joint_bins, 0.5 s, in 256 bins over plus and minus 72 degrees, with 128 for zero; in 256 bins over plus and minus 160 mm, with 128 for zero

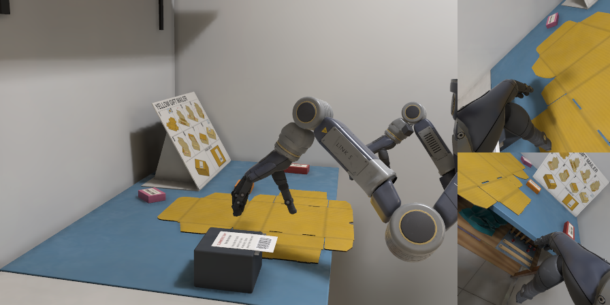R joints 97 15 -50 132 39 -107 -21, 323 -352 856, 0 0 -100, 100 0 0, 96, tips 15 -12 123, 21 106 124, 4 106 125, -13 107 122, -28 104 102. L joints 27 56 -43 88 30 -97 23, 579 186 906, -9 1 -100, -100 3 9, 96, tips 15 12 123, 21 -106 124, 4 -106 125, -13 -107 122, -28 -104 102. Torso joints 493. Base. Camera 431 1205 1253, 22 -95 -21, -97 -23 1

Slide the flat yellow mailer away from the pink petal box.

128 128 128 128 128 128 128 255 128 128 128 128 128 128 128 128 128 128 128 128 128 128 128 137 128 120 127 136 128 130 255 128 128 128 128 128 128 128 128 128 128 128 128 128 128 128 128 128 128 128
